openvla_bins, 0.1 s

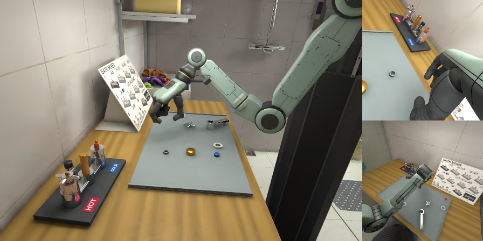R -54 6 860, -6 91 41, -88 15 -45, 29, tips 22 23 129, 22 90 130, 8 53 89, -13 48 79. Base. Camera 456, 5 -91 -41

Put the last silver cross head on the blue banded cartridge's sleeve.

138 124 144 129 130 129 65 128 128 128 128 128 128 128 128 128 128 128 128 128 128 128
